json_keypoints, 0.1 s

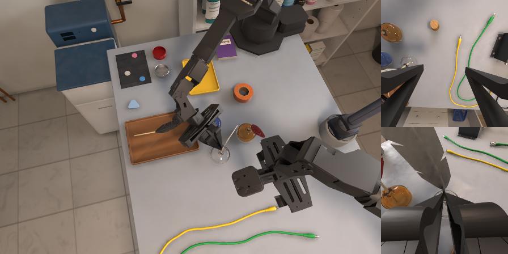R 397 -63 69, -38 66 -65, 86 50 0, 3. L 342 87 186, 2 2 -100, 4 100 2, 66. Camera 562 123 772, -14 -36 -92, -94 33 2
{"right": {"points": [442.8, -142.0, 147.1, 387.0, -68.8, 69.3, 406.4, -57.5, 69.3]}, "left": {"points": [339.3, 83.8, 305.6, 343.6, 129.6, 186.8, 339.8, 43.7, 184.6]}}

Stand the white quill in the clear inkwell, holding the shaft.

{"right": {"points": [443.2, -141.8, 143.5, 388.2, -68.1, 65.8, 405.7, -57.9, 65.7]}, "left": {"points": [339.2, 83.9, 305.5, 343.6, 129.8, 186.6, 339.8, 43.9, 184.5]}}
